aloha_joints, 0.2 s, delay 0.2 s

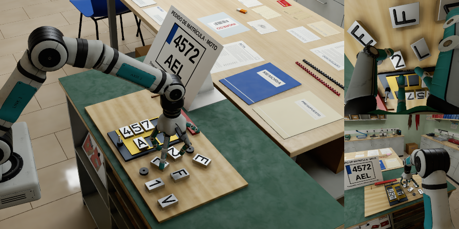R joints 4 30 95 0 56 -129, 625 -36 912, 0 0 -100, -58 81 0, 68, tips 0 -42 147, 113 -37 129, 25 34 146, -24 34 147, -112 -36 129. Torso joints 606. Base. Camera 199 -1145 1990, 28 73 -62, 94 -35 1
[0.064, 0.517, 1.653, -0.002, 0.970, -2.256, 0.43, 0.000, -0.042, 0.147, 0.113, -0.037, 0.129, 0.025, 0.034, 0.146, -0.024, 0.034, 0.147, -0.112, -0.036, 0.129, 0.606, 0.000, 0.000, 0.000]

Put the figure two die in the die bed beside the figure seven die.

[0.064, 0.526, 1.651, -0.002, 0.963, -2.256, 0.43, 0.000, -0.043, 0.147, 0.112, -0.036, 0.130, 0.025, 0.035, 0.146, -0.024, 0.033, 0.146, -0.112, -0.036, 0.129, 0.606, 0.000, 0.000, 0.000]
